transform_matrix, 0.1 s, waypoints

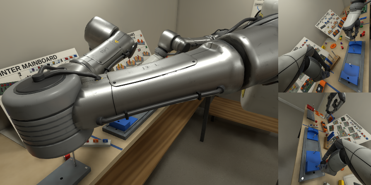R 541 -130 111, 1 -1 -100, 55 84 0, 5, tips 16 34 134, 17 64 135, 7 47 72, -11 45 65. L 578 145 213, 0 0 -100, -77 63 0, 4, tips 16 -36 135, 17 -64 136, 7 -48 72, -11 -45 64. Base. Camera 99 677 533, 47 -76 -45, -85 -53 0
right matrix: -0.838 0.546 0.013 0.541 0.546 0.838 -0.012 -0.130 -0.017 -0.003 -1.000 0.111; gripper: 0.005; thumb: 0.016 0.034 0.134; index: 0.017 0.064 0.135; middle: 0.007 0.047 0.072; ring: -0.011 0.045 0.065
left matrix: -0.635 -0.773 0.001 0.578 -0.773 0.635 0.000 0.145 -0.001 -0.001 -1.000 0.213; gripper: 0.004; thumb: 0.016 -0.036 0.135; index: 0.017 -0.064 0.136; middle: 0.007 -0.048 0.072; ring: -0.011 -0.045 0.064
base: 0.000 0.000 0.000

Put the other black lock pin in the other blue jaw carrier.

right matrix: -0.838 0.546 0.003 0.540 0.546 0.838 0.003 -0.129 -0.001 0.004 -1.000 0.109; gripper: 0.000; thumb: 0.017 0.038 0.133; index: 0.017 0.059 0.134; middle: 0.007 0.048 0.071
left matrix: -0.635 -0.773 0.001 0.578 -0.773 0.635 0.000 0.145 -0.001 -0.001 -1.000 0.214; gripper: 0.000; thumb: 0.017 -0.041 0.133; index: 0.018 -0.059 0.134; ring: -0.011 -0.045 0.063
